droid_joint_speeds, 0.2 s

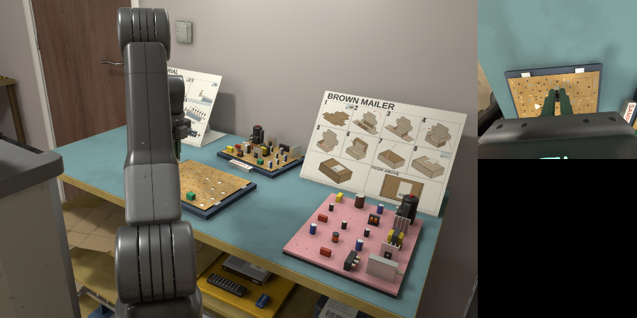R joints -45 51 61 0 68 -41, 543 396 72, 0 0 -100, 100 -6 0, 9. Torso joints 391. Base. Camera -286 -362 568, 77 49 -41, 54 -84 3

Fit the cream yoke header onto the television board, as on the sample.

[0.00, 0.06, 0.03, 0.00, -0.09, 0.00, 0.94, 0.000, 0.000, 0.000, 0.00]
